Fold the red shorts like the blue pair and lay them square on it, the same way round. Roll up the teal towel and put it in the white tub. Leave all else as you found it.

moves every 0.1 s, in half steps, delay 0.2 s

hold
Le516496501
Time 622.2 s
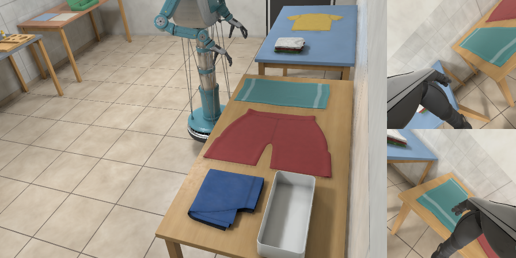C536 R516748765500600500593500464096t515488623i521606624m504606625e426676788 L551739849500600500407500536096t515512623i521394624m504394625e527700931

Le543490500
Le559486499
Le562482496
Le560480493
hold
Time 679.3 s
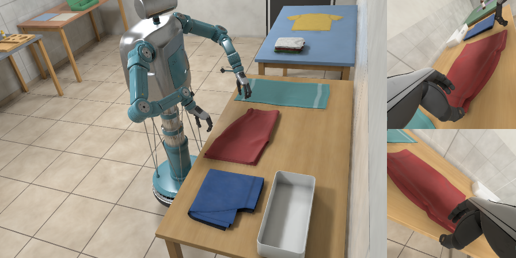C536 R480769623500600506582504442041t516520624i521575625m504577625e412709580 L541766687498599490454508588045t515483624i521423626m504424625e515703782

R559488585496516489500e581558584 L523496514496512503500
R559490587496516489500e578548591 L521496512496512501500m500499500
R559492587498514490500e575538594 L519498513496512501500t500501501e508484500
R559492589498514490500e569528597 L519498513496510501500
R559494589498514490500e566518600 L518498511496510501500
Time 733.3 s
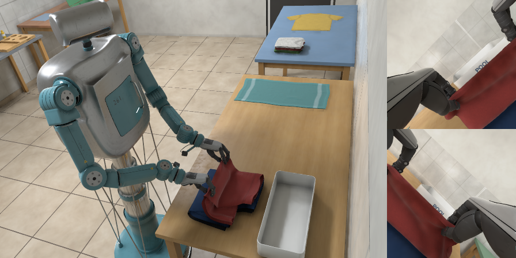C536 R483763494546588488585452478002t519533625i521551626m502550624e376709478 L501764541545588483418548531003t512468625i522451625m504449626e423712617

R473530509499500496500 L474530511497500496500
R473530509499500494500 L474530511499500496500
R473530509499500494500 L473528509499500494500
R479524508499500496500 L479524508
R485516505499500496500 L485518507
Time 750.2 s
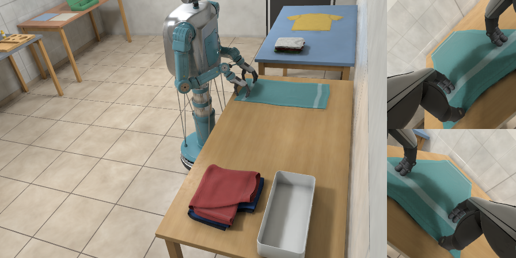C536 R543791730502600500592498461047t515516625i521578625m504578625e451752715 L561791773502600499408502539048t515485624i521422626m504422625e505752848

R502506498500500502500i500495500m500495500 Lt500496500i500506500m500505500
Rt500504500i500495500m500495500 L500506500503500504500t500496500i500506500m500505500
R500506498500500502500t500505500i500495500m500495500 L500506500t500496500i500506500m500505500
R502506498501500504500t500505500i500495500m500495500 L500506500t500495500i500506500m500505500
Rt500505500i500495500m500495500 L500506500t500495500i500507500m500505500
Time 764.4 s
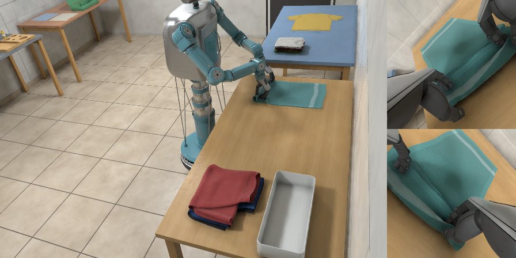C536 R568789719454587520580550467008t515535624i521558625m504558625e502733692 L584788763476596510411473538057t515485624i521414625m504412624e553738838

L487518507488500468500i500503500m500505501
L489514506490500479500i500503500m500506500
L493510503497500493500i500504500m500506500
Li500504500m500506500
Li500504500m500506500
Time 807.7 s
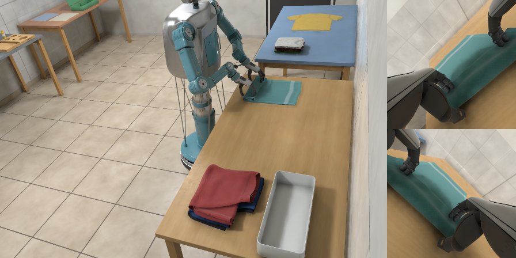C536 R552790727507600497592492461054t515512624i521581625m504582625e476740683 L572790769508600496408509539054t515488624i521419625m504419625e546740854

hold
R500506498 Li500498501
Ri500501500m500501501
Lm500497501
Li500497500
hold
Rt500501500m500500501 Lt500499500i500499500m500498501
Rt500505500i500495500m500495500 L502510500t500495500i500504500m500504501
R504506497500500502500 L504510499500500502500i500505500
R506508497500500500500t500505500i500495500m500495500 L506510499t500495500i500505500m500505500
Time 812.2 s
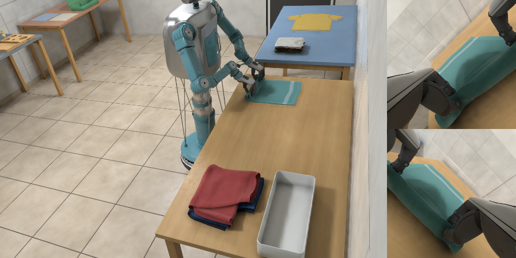C536 R556787725507600497592492461007t516529625i521550626m505552625e480739682 L576787767507600496408508538005t516472625i521452625m505452625e549739852

R493482503512500530500t503538483 L493484503512500532500
R493486503512500530500m497489495 L493484503514500530500t503461484i497522488
R494490503514500532500t503539483 L493488503514500532500
R494492503514500532500t503540483m498489495 L493492503512500532500
R492492501512500532500t503541483m502489495 L493494503512500532500
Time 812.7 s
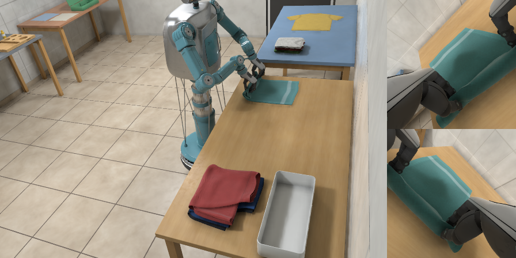C536 R553783726479597508590522462006t517528625i522548625m507550624e487736681 L573783768480598509410478538005t516473625i521453625m504453624e555736846

R491494504512500532500m503489495 L491494504514500532500t503460483
R493494503514500532500 L491494504514500532500
R494496501515500534500t503542482 L494496503512500532500
R502500498512500532500m501489494 L502500500512500532500
R509504496512500530500 L509504496514500532500
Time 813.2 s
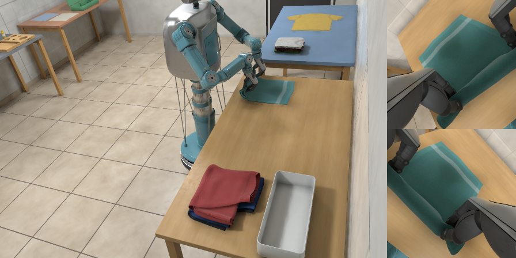C536 R550780727455587519580549466005t516527626i521547625m504548625e494734684 L570781769455587519419451534005t516473625i521453624m504454624e558734839

R513506495512500530500m501489494 L511506496514500530500
R513506493511500528500t504543482 L513506495511500528500t503459483
R517508493507500517500 L517508495
R521512492m501489494 L519512492501500506500
R524514489 L521514492
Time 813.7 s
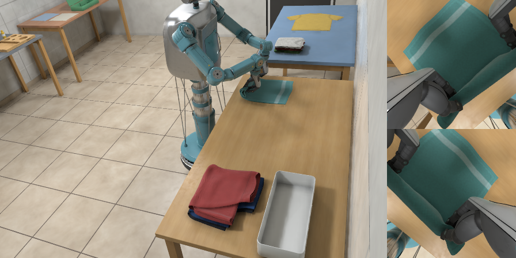C536 R551780727431566529561575474005t516527626i521547624m504547625e503731689 L571781769431566529439425525005t516474625i521454624m504455623e562731829

R524514489 L521514492
R524516489 L523516492499500496500
R523520492497500496500 L521520492
R521522492497500494500 L521520492499500496500
R519520492 L519518492497500494500
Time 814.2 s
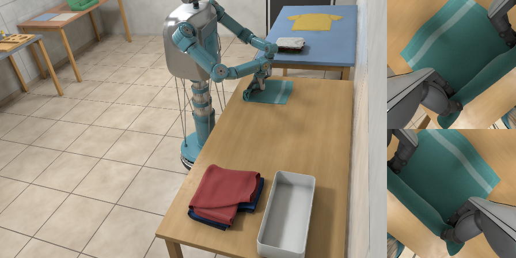C536 R557783724429564530559577475005t516527626i521547625m504547625e508728692 L576784767430565529440424525005t516474625i521454624m504455623e563730824

R511512494500500498500 L511512494
hold
L500500500
Lm501510495
R500500500
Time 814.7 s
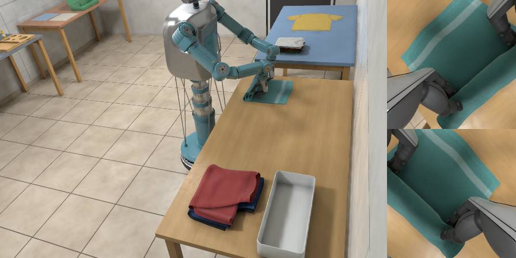C536 R561787723431566529561575474005t516527626i521547625m504547625e510728694 L580788765432567528438426526005t516474625i521454624m504455624e563729821

hold
hold
R502498500495500485500e484504481 L502500500495500487500e502502522
R504498497489500472500t502536486i498486493m501495497 L504498499491500471500t502465487i498513493m500503497
R502498498485500466500t500514496i500508501m500513501 L502496500485500466500t500487496i500491501m499484502
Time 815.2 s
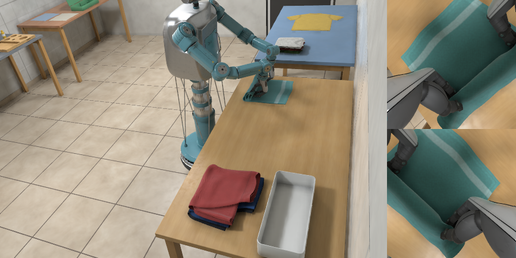C536 R561787723431566529561575474005t516527626i521547625m504547625e510728694 L580788765432567528438426526004t516474626i521454624m505455624e563729821

R502498500485500466500t499490499i500525502m500533502 L502498500485500466500t499509499i500470502m499465503
R506496499487500466500t499481499i500529501m500526500 L506498499486500468500t498517499i500466501m499472501
R506498499488498468500t499477499i499523498m500518498 L506498497488500470500t498522499i499475498m499481498
R504498499489500472500i500515498m500509498 L504496497489500472500t499512500i499487498m500490498
R504498499489500474500t500496499i500506498 L504496497489500474500t500503500i500493499
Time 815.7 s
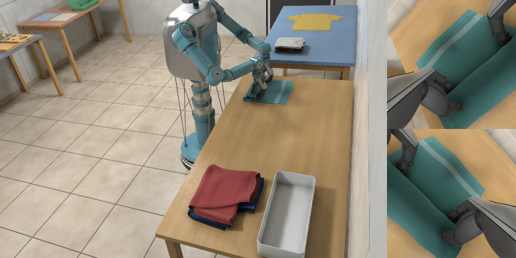C536 R563787722454586520579550466033t515523625i521568627m504573627e501731687 L582788765454587519420450533034t516478624i521429627m504427627e561732833

R506498499492500477500t500501500i500502500m500503500 L506498497492500477500i500498500m500497500
R506498497492500481500t500503500 L506498497492500481500i500501500
R506498497495500485500 L506500497493502485500
R506498497495500487500 L506498499493500487500
R507498497496500489500 L508498499496500489500
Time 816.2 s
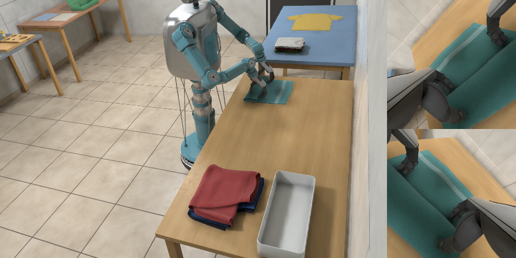C536 R565787721473596511588529463057t515510624i521582625m504582625e494733684 L584787763473596512412471537057t515489624i521416625m504418625e558734839

R506496499496500491500 L506498499496500489500
R502486500494500491500 L502486498496500489500i500500501
R498474500494500489500 L498472500496500489500
R496466501496500489500e495492487 L498466500496500489500
R494466501496500489500 L494468503496500489500
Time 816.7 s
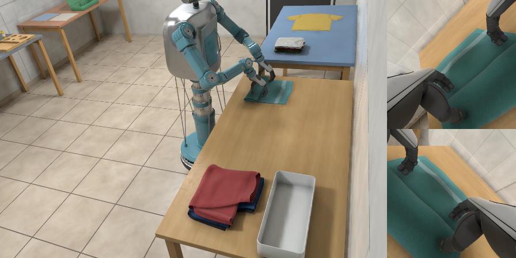C536 R567786720485599506591516462055t515511624i521582625m504582625e492734683 L586786763486599506409484538056t515488624i521418625m504418625e557735842

R479478508496500491500 L477478508496500491500
R463490517497500493500 L462490515497500493500
R453496519497500493500 L453496519497500494500e485506527
R453496519497500494500 L453496519497500494500e487506527
R453498519497500494500 L453498519499500494500e482508524
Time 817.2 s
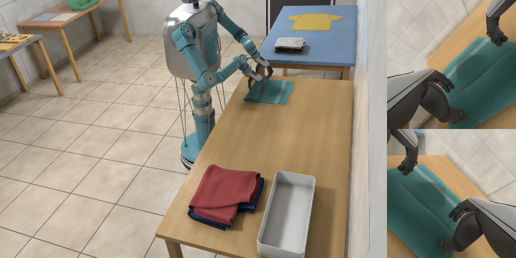C536 R563779722494600502592506461055t515511624i521582625m504582625e488734681 L582779764495600502408494539056t515488624i521418626m504418625e555736846

R456498516499500494500 L457498518499500494500e481508520
R472498511 L472498511
hold
L500500500500500500500
hold
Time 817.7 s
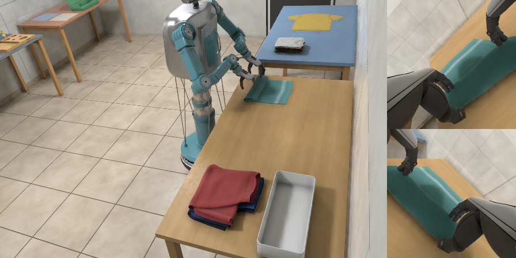C536 R552778726500600501592500461055t515511624i521582625m504582625e481737680 L571778769500600500408500539056t515488624i521418626m504418625e551737852

L500500500
R502508500498500498500t500495500i500505500m500506500 L506510499500500498500t500505500i500495500m500495501
R504526499497500494500 L513528495499500494500
R506540499497500493500 L517540493497500493500t500505500m500496500
R507544497496500491500 L515542493496500491500
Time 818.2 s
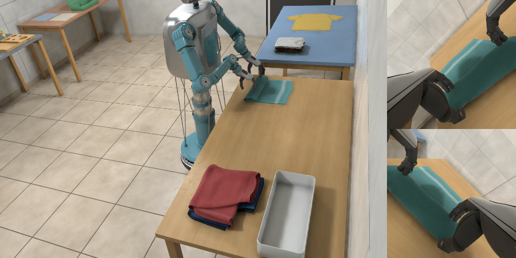C536 R552778726500600501592500461056t515511624i521582625m504582625e481737680 L571779769500600500408500539056t515488624i521418626m504418625e551737852

R509538496497500493500 L509538496497500493500
R506528497 L506528497
R502522500500500498500 L502520500
R500520500e500500500 L500520500
R500516500 L500518502500500500500m500499501
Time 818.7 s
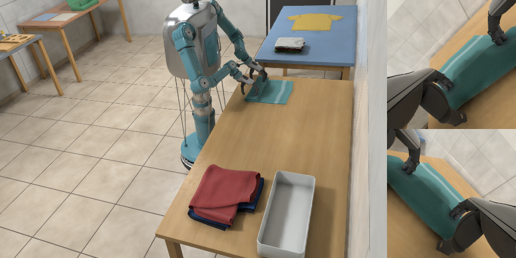C536 R554788725506600497592493461065t515507624i521587625m504588625e479739682 L575788767507600497408507539066t515494624i521413626m504413625e548739852

Li500501499
Rm501501501 Lm501498501
Ri501501500
L498512502m501497501
Rt500504500i500497500m500498501 Lt500497500i500505501m500502501
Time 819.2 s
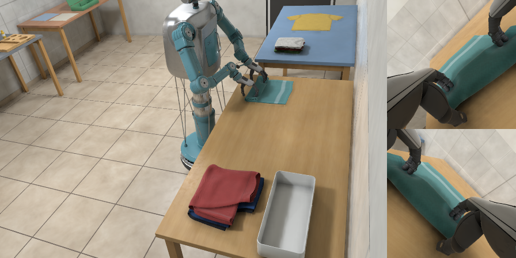C536 R555790725508600497592491461065t515507624i521587625m504587624e478739682 L575790767509600496408510539066t515494624i521412625m504414625e548740852

R502510500t500506500i500495500m500495501 L502512500t500495500i500507501m500505501
R506510497500500502500t500506500i500494500 L504512499t500495500
R506510497t500505500i500494500m500495500 L504512499503500504500t500495500i500506500m500505500
R504510499t500505500i500495500m500495500 L502512500502500502500t500496500i500505500m500505500
R504510499502500502500i500495500m500496500 L502512500t500496500i500505500m500505500
R504510497t500504500i500495500m500496501 L502512502501500504500t500496500i500505500m500504501
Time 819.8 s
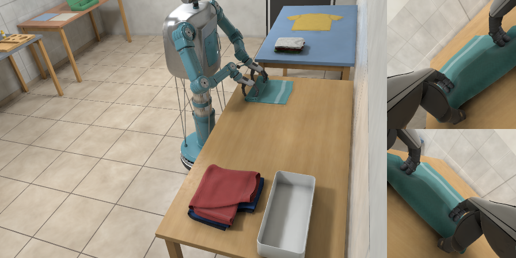C536 R556790725509599496592490461054t515512624i521582625m504582625e479739682 L576790767510599496408510539056t515489624i521417625m504419625e548740852

R504510497500500502500t500504500i500495500m500496501 L504512501500500502500t500496500i500505500m500504501
R504510497i500495500m500496501 L504512501t500496500i500505500m500504501
R504510497500498500500t500503501m500496501 L502512500500500502500t500496500i500505500m500504501
R504510497t500503501i500496501m500496501 L504512499500500502500t500496500m500504500
R502510498500500500500t500504500i500496501m500496501 L504512499500500500500t500496500i500504500m500504500
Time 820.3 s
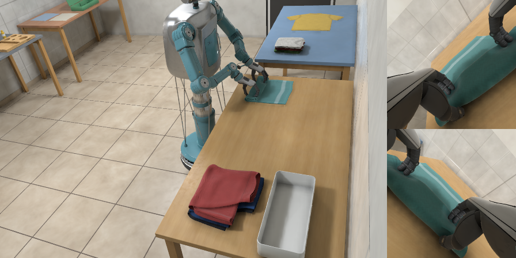C536 R557790724511599496591489461042t515518624i521575625m504575625e479739682 L578790766511599495409513539044t515483624i521423625m504425625e548740852

R504510499t500506500m500496501 L504512499t500496500i500504500m500504500
R504510499500500500500t500506500i500494500m500496501 L502512502502500500500t500496500i500504500m500503501
R504510497500500498500t500506500i500494500m500496501 L504512501502500498500t500495500m500503501
R504512497497500496500t500507499i500494499m501495500 L504512499500500498500t500495500i500504501m500503501
R504512497497500496500t500508499i500493499m501495500 L504512499500500498500t500494500m500503501
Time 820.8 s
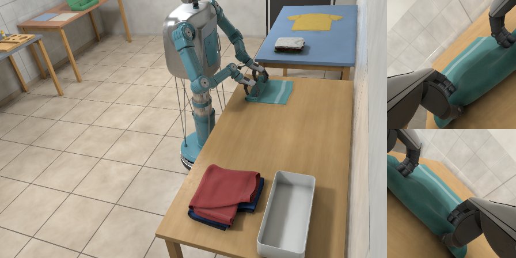C536 R559790724513599495591486462033t515522625i521570626m504570625e479739682 L579790765514599494409515538035t515480625i521428625m504431624e548740851

R504512497497500496500m500495500 L504512501499500496500t500494500i500504501m501504501
R504510497497500494500i500495500 L504514501497500494500t499493500i500506500e500500502
R504510497497500493500t499501499i500495500m500496500 L506514501497500493500t499498499i500506499m500504500
R504512497496500491500i500495500m500496500 L506514501496500491500i500507499m500504500
R504512497495500487500i500494500m500496501 L504514499495500487500i500507500m500504501
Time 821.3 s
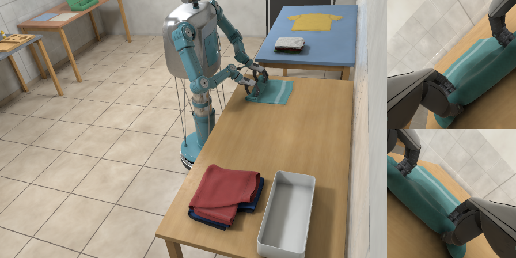C536 R560790723519598492590480462022t516526625i521564625m504564625e478740683 L580790765519598492410521538027t516476625i521433626m504435625e547740852

R504512497493500487500t499502500i500494500m500496501 L504514499495500485500i500505500m500504501
R504510497496500491500i500494500m500496501 Lt500498500i500499500m500504501
Ri500492499m500494500 L504514501500500498500i500499499m500505500
Ri500492499m500494500 Lt500492499i500507498m500502499
Rt500505499i500494499m500498499 Lt501479495i499516495m501506497
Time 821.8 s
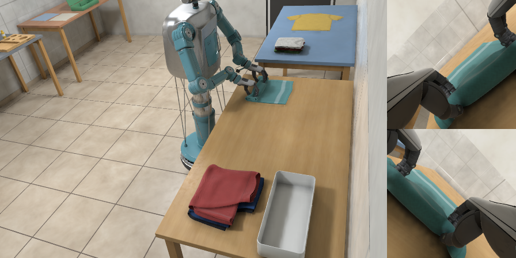C536 R561790723530595487587468463021t516522625i521558626m504559626e476741684 L581790764530594487413533537025t515479625i521438626m504440625e545741852

Rt501519496i500488496m501494497 Lt503467490i499523492m501510495
Rt502532491i499481491m501490495 L502514502t503465487i498523490m501511495
Rt503540485i498475487m501487494 Li498522491
Lt500468487m500511496
Rm501488494 Lt500468487
